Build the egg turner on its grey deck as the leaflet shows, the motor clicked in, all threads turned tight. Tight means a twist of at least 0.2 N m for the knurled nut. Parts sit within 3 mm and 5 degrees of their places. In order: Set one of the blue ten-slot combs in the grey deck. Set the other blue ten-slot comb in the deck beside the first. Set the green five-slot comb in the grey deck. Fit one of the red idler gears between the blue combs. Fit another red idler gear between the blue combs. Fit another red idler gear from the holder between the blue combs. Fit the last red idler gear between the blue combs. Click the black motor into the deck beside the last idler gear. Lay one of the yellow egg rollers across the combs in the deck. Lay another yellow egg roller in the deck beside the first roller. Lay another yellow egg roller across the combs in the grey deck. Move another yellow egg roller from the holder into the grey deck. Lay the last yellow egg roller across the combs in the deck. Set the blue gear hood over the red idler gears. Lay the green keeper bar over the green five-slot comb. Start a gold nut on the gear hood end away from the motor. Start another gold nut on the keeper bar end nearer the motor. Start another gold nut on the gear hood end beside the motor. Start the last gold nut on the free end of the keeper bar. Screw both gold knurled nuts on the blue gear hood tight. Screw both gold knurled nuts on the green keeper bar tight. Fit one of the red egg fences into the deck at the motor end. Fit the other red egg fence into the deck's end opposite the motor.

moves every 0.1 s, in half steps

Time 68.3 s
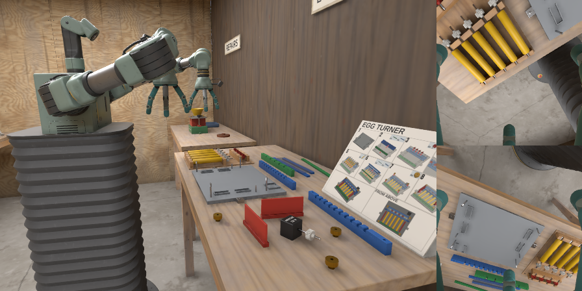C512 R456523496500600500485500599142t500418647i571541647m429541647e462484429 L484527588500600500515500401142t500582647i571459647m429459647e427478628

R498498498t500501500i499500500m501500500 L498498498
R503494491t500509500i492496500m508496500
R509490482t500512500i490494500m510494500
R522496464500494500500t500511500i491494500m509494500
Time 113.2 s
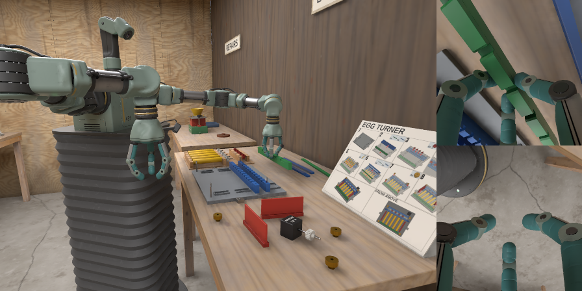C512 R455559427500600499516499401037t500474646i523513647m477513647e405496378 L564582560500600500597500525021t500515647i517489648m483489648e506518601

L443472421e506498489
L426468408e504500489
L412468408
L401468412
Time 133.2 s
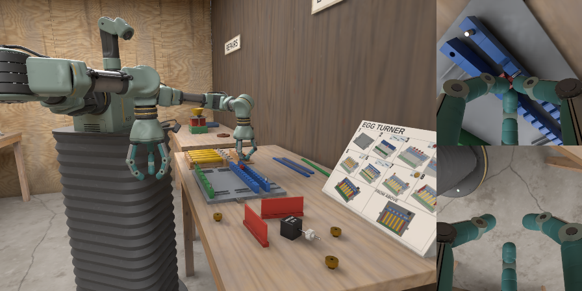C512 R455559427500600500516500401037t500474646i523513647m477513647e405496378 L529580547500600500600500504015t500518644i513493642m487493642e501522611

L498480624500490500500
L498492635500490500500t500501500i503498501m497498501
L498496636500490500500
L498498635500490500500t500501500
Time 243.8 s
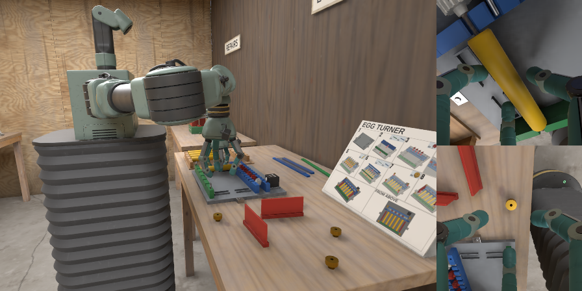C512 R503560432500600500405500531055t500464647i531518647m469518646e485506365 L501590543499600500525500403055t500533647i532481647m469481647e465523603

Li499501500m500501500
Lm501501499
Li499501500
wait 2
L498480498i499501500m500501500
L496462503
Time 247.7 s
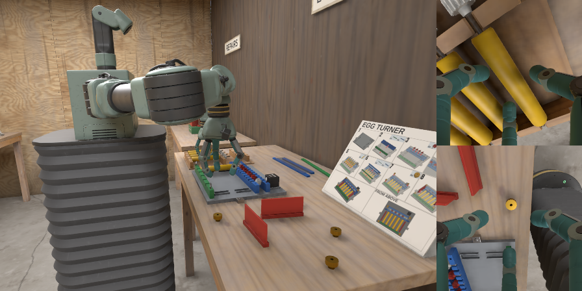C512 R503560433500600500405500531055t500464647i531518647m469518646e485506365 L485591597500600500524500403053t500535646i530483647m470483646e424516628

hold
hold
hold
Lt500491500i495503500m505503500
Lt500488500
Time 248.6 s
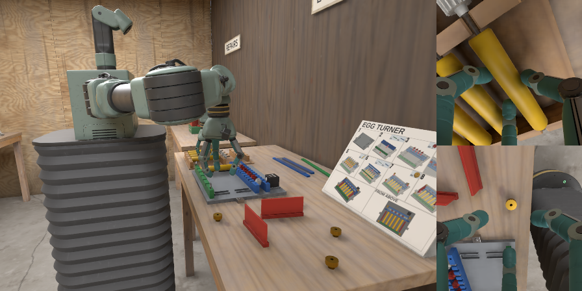C512 R503560432500600500405500531055t500464647i531518647m469518646e485506365 L485592597500600500524500403039t500523648i525485647m474485647e424517628

Lt500489498i497503499m504503500
Lt500488496i496505498m504504499
Lt500488495i496506498m505505499
Lt500488493i496508497m505506498
hold
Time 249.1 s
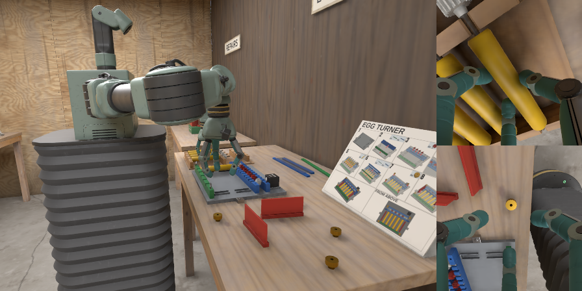C512 R503560432500600500405500531055t500464647i531518647m469518646e485506365 L485592596500600500524500403037t500521648i525484647m476485647e424517628

hold
hold
hold
L498488500
L498476498
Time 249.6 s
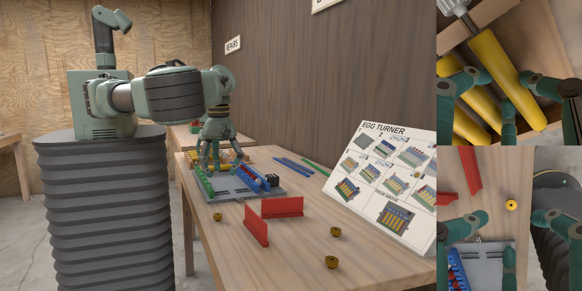C512 R503560432500600500405500531055t500464647i531518647m469518646e485506365 L485592596500600500524500403036t500522647i525485646m476485647e424517628

L499458496
L500444490
L506432464
L509426435
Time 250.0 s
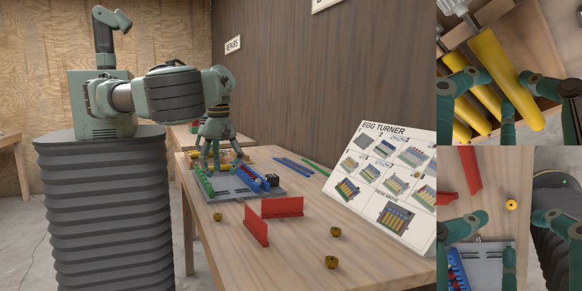C512 R503560433500600500405500531055t500464647i531518647m469518646e485506365 L485584595500600500524500403036t500521646i525485646m477484647e424514628

L509434401
L505448379
L502466365
L505480361
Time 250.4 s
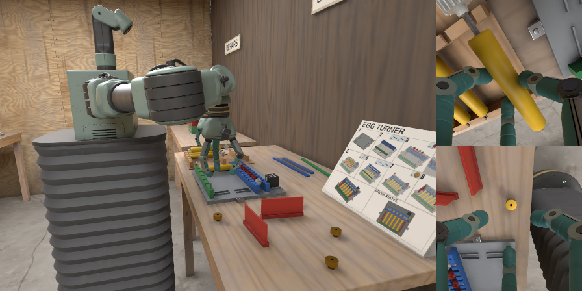C512 R503560433500600500405500531055t500464647i531518647m469518646e485506365 L486575578500600500524500403036t500521646i525485646m477484647e434511625

L516492361
L530500362
L545508366
L556514370
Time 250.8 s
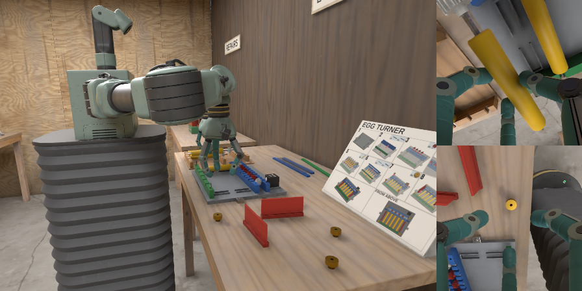C512 R503560433500600500405500531055t500464647i531518647m469518646e485506365 L491575555500600500524500403036t500521646i525485646m477484647e453513614

L561524375
L563532385
L552544407
L539550432
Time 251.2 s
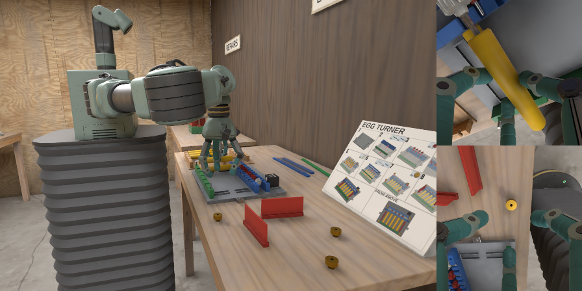C512 R503560432500600500405500531055t500464647i531518647m469518646e485506365 L501580536500600500524500403036t500521646i525485646m477484647e469517599

L522540462
hold
L501506496500500498500
hold
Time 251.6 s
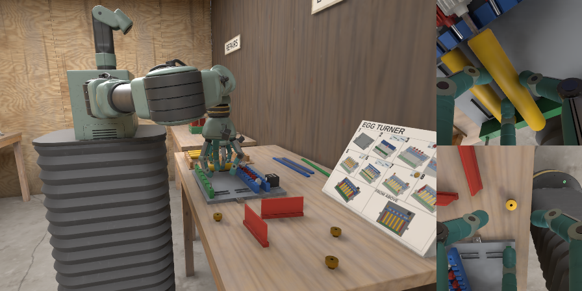C512 R503560432500600500405500531055t500464647i531518647m469518646e485506365 L504585531500600500524500403036t500521646i525485646m477484647e473521594

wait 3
L498498502
hold
hold
L498502502500498502500
L500506500
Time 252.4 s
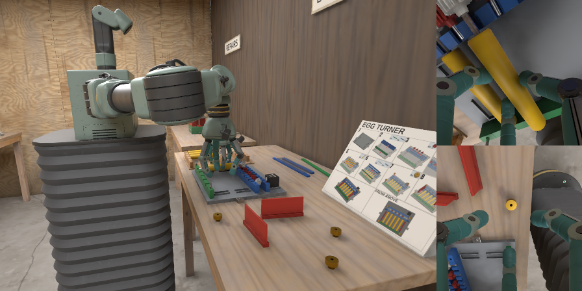C512 R503560432500600500405500531055t500464647i531518647m469518646e485506365 L504585532500600500524500403036t500521646i525485646m477484647e472521594

L498508500501496504500
L498506500500498502500
L498506500
L498506500
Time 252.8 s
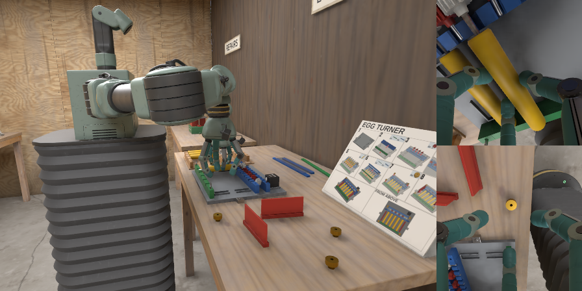C512 R503560432500600500405500531055t500464647i531518647m469518646e485506365 L504586532499600500526501403036t500521646i525485646m477484647e473521594

L498508500
L498510500
L498510500
L498512500
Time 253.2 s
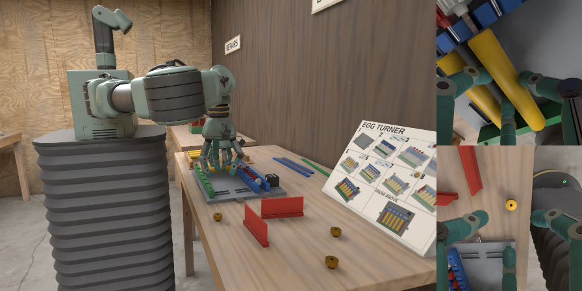C512 R503560432500600500405500531055t500464647i531518647m469518646e485506365 L504588532499600500526501403036t500521646i525485646m477484647e473523594

L498510500
L498510500
hold
hold
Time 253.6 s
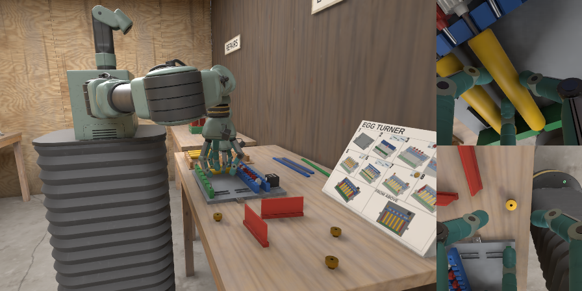C512 R503560432500600500405500531055t500464647i531518647m469518646e485506365 L504590531499600500526501403036t500521646i525485646m477484647e473524593

hold
Lt500500501i500501500m499501499
Lt500500501m500501500
Lt500501500i501500500m499500500
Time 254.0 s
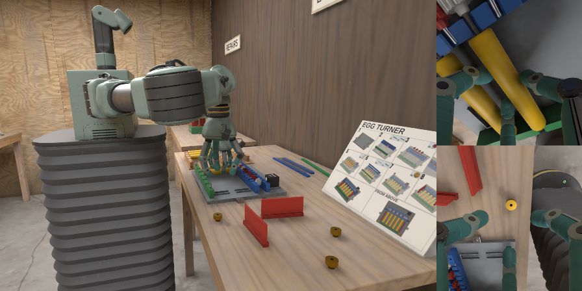C512 R503560432500600500405500531055t500464647i531518647m469518646e485506365 L504590532499600500526501403038t500523647i525485646m476484647e473524593

Lt500501499i502499500m498499500
Lt500502499i503498500m497498500
Lt500503499i504498500m496498500
Lt500511500i507496500m493497500
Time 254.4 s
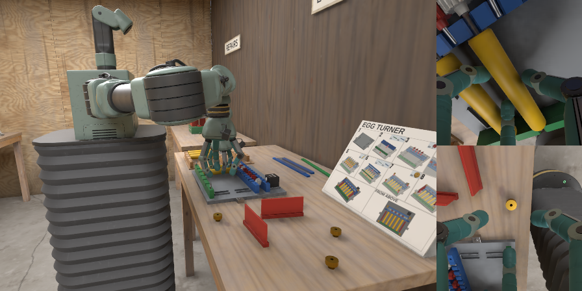C512 R503560432500600500405500531055t500464647i531518647m469518646e485506365 L504590532499600500526501403045t500526646i528483647m473482647e473524593

Li504498500m496500500
Li501500500
hold
hold
hold
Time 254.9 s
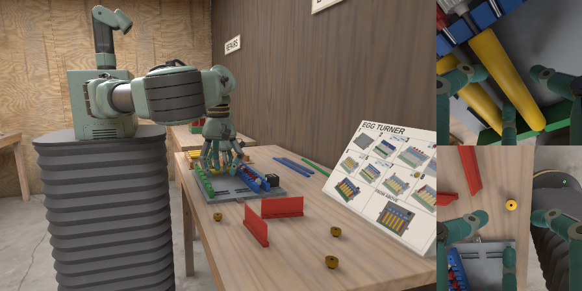C512 R503560432500600500405500531055t500464647i531518647m469518646e485506365 L504590532499600500526501403055t500535647i531482647m469482647e473524593

L498480500t500499500i499501500m501501500
L497460505
L490442524
L483440552
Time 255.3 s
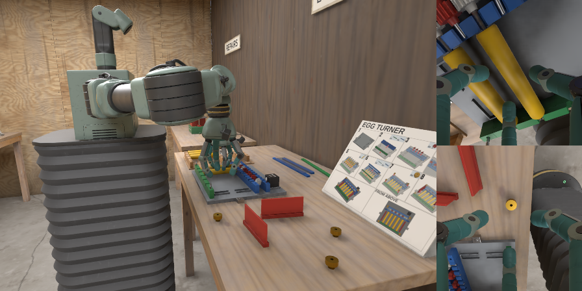C512 R503560432500600500405500531055t500464647i531518647m469518646e485506365 L503584533499600500526501403053t500534647i530483647m470483647e472521594

L471452587
L466470614
L459484631
L458494638
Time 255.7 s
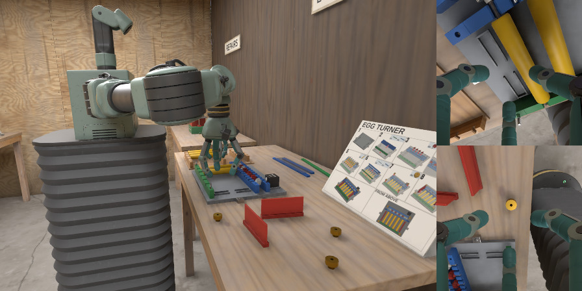C512 R503560432500600500405500531055t500464647i531518647m469518646e485506365 L498579551499600500526500403053t500534647i530483647m470483647e462515607

L458496638
L456496638502502500500
L458496638
L456496638
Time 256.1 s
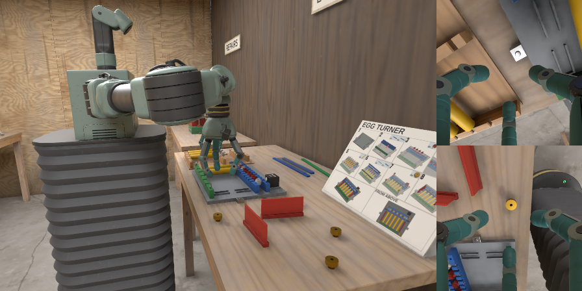C512 R503560432500600500405500531055t500464647i531518647m469518646e485506365 L492579574499600500525501403053t500534647i530483647m470483647e444512620

L458496638
L458498638500500498500
L458500638
L459504631
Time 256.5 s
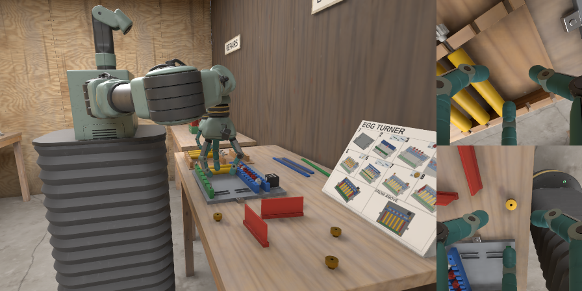C512 R503560433500600500405500531055t500464647i531518647m469518646e485506365 L486579596500600500525500403053t500534647i530483647m470483647e426511628

L465518610
L474530582
L482528548
L492518524
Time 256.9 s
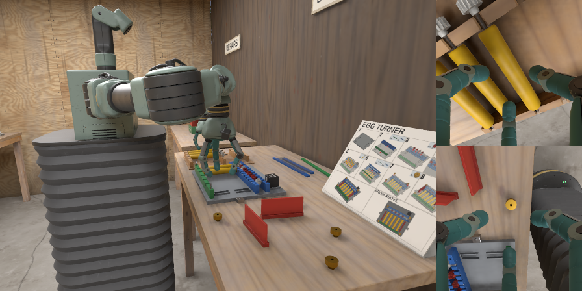C512 R503560433500600500405500531055t500464647i531518647m469518646e485506365 L482583609500600500525500403053t500534647i530483647m470483647e416511630

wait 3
L498498498
hold
hold
L497498496
hold
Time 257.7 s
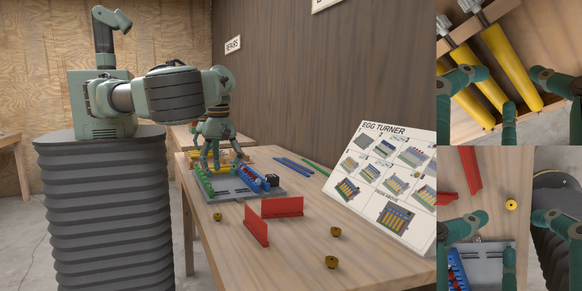C512 R503560433500600500405500531055t500464647i531518647m469518646e485506365 L482584610500600500525500403053t500534647i530483647m470483647e416512630

hold
hold
L500510498
L499522496500502500500
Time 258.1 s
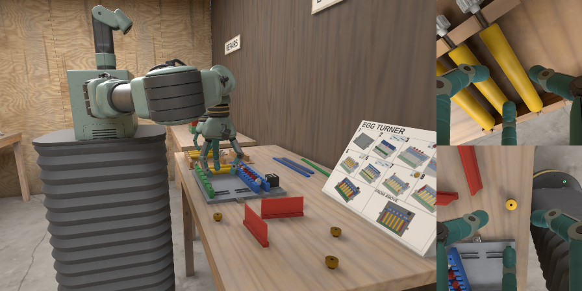C512 R503560433500600500405500531055t500464647i531518647m469518646e485506365 L482584609500600500525500403053t500534647i530483647m470483647e416512630

L499534496
L500540498
L500536500
L498528500
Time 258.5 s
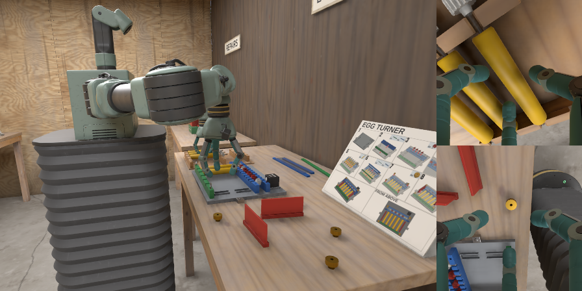C512 R503560433500600500405500531055t500464647i531518647m469518646e485506365 L482590609500600500524500403053t500534647i530483647m470483647e417514630

L498516498
hold
hold
hold
Lt500490500i495503500m505503500
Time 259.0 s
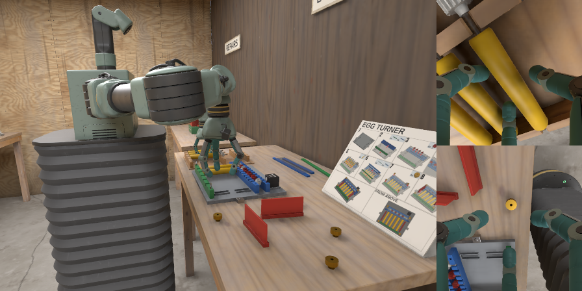C512 R503560433500600500405500531055t500464647i531518647m469518646e485506365 L482592609500600500524500403052t500534647i530483647m470483647e417515630

L498498500t500487500
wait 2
Lt500494499i498502500m502502499
Lt500492498i497503500m503502499
Lt500489497i496504499m503503498
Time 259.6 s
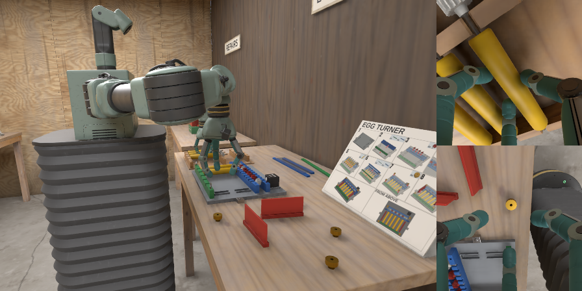C512 R503560432500600500405500531055t500464647i531518647m469518646e485506365 L482592609500600500524500403038t500523648i525485647m475485647e417515630

Lt500488496i495505499m503504498
Lt500487495i495506498m503505498
Lt500486494i495507498m503505499
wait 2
L498488500
L498476500
L499458496
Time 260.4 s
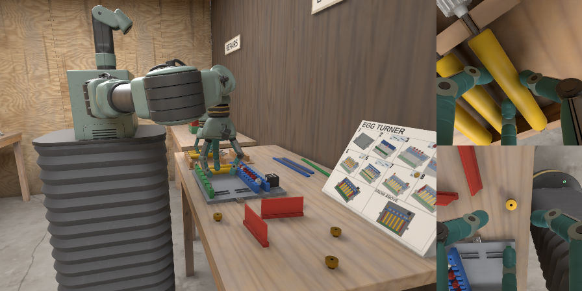C512 R503560433500600500405500531055t500464647i531518647m469518646e485506365 L482591609500600500524500403037t500522647i524485647m476485647e417515630

L502444487
L507436458
L514432428
L518440397t500500499i500502499m499502500
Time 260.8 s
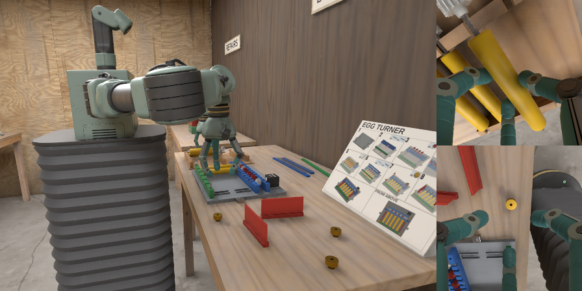C512 R502560433500600500405500531055t500464647i531518647m469518646e485506365 L483582604500600500524500403036t500521647i524484647m476484647e418512630

L516452377i500504498m499504499
L514466365i500505498m498506500
L509476360t500497498i500507497m499507499
L509484358t500493498
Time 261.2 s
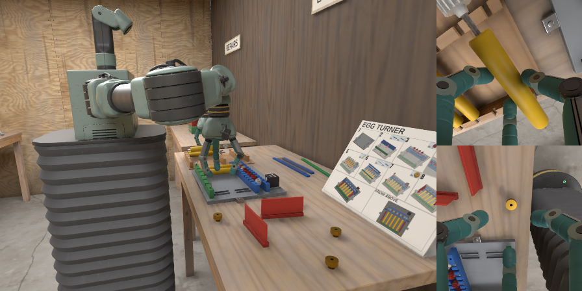C512 R503560433500600500405500531055t500464647i531518647m469518646e485506365 L486575583500600501524501403038t500525647i525486646m475487647e431510626

L513490357t500490497i499506499
L519496356
L527498359
L536502361
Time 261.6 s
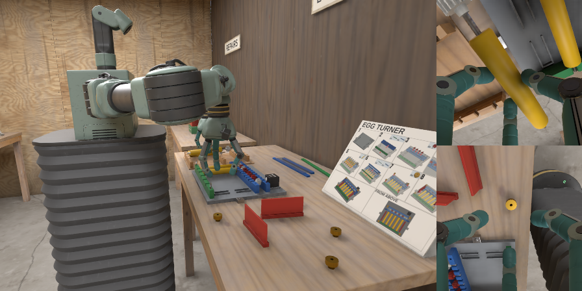C512 R503560433500600500405500531055t500464647i531518647m469518646e485506365 L489574560500600501524501403038t500524647i525487646m475487646e449512617

L543504364
L551510367
L556514370
L561522375
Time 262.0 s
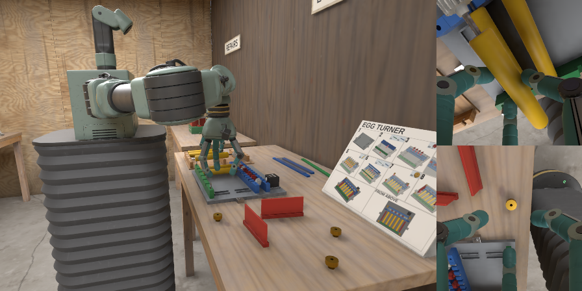C512 R503560432500600500405500531055t500464647i531518647m469518646e485506365 L496576539500600501524501403038t500524647i525487646m475487646e467514602

L560530383
L550542404
L536548430
L521538460498500498500
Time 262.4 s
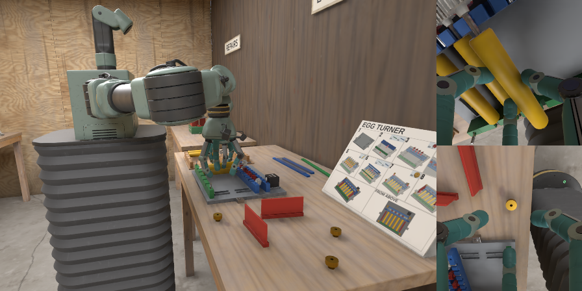C512 R503560432500600500405500531055t500464647i531518647m469518646e485506365 L505582522499600501524501403038t500524647i525487646m475487646e478519586

hold
L501506496
hold
hold
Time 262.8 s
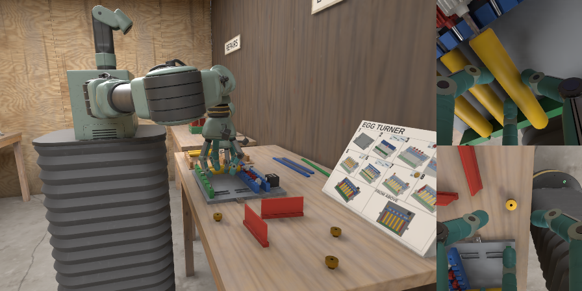C512 R503560432500600500405500531055t500464647i531518647m469518646e485506365 L507585519500600500524500403038t500524647i525487646m475487646e479521584

L498498500
hold
L498498502
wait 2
L498502502500500502500
L499506504501500504500
L499506504501500506500
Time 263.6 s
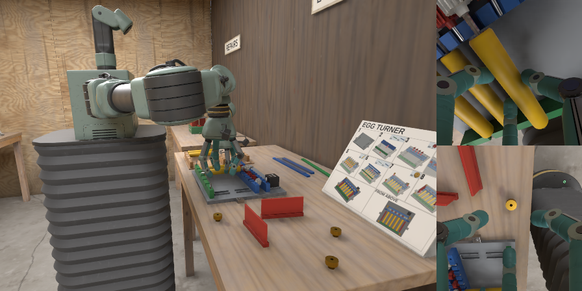C512 R503560432500600500405500531055t500464647i531518647m469518646e485506365 L507586520499600500524500403038t500524647i525487646m475487646e479521584

hold
L498502502
hold
L498504500
